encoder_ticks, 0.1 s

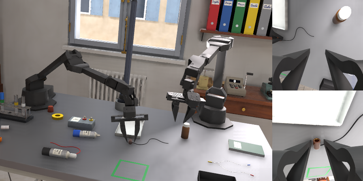R joints 61 53 47 -11 65 60, 398 58 16, 28 15 -95, -8 99 13, 27. L joints 32 7 102 5 67 34, 387 248 119, 2 -11 -99, -7 99 -11, 34. Camera 1418 67 527, -96 -1 -28, -3 100 9
2737,2651,2581,1925,2785,2733,27,2410,2129,3204,2106,2814,2435,34

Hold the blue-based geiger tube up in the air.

2738,2651,2581,1925,2783,2733,33,2410,2129,3204,2106,2814,2435,34
